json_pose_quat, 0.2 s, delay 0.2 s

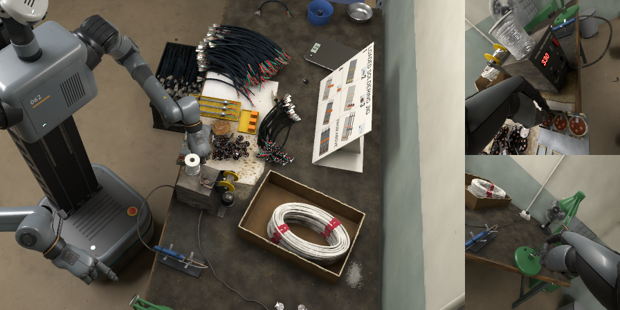R 528 -266 955, 26 5 -96, 94 20 26, 0, tips 35 77 94, 30 110 120, 6 40 64, -13 37 60. L 414 283 782, 0 0 -100, -93 38 0, 0, tips 17 -41 123, 24 -53 124, 6 -44 66, -13 -42 59. Base. Camera 1079 -409 2322, -32 44 -84, 76 64 4
{"right": {"position": [0.528, -0.266, 0.955], "rotation": [0.085, 0.624, 0.770, 0.103], "gripper": 0.000, "thumb": [0.035, 0.077, 0.094], "index": [0.030, 0.110, 0.120], "middle": [0.006, 0.040, 0.064], "ring": [-0.013, 0.037, 0.060]}, "left": {"position": [0.414, 0.283, 0.782], "rotation": [0.001, 0.557, -0.830, -0.002], "gripper": 0.000, "thumb": [0.017, -0.041, 0.123], "index": [0.024, -0.053, 0.124], "middle": [0.006, -0.044, 0.066], "ring": [-0.013, -0.042, 0.059]}, "base": [0.000, 0.000, 0.000]}

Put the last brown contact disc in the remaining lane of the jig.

{"right": {"thumb": [0.035, 0.077, 0.095], "middle": [0.006, 0.041, 0.065]}, "left": {"position": [0.415, 0.282, 0.780], "thumb": [0.018, -0.044, 0.122], "index": [0.024, -0.049, 0.123], "ring": [-0.013, -0.041, 0.059]}}
